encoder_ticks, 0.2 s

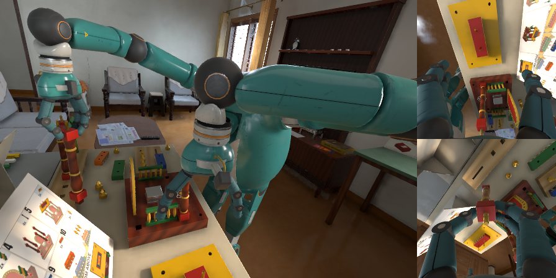R joints 118 38 -95 53 -65 91 11, 594 -117 323, 0 -1 -100, -89 -45 0, 26, tips 0 -22 145, 12 20 146, -12 21 146. L joints 101 76 -77 104 -76 89 20, 462 261 273, 1 0 -100, 86 -51 1, 126, tips 0 74 145, 12 -73 147, -12 -73 147. Torso joints 471. Base. Camera 673 456 539, -67 -63 -38, -72 69 12
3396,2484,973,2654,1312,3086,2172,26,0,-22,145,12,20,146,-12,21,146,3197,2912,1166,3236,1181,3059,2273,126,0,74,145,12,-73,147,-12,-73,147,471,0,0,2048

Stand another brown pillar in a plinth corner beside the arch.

3420,2453,980,2708,1325,3074,2122,11,0,0,135,12,3,140,-12,4,140,3197,2912,1166,3236,1181,3058,2273,126,0,73,146,12,-73,147,-12,-73,147,471,0,0,2048
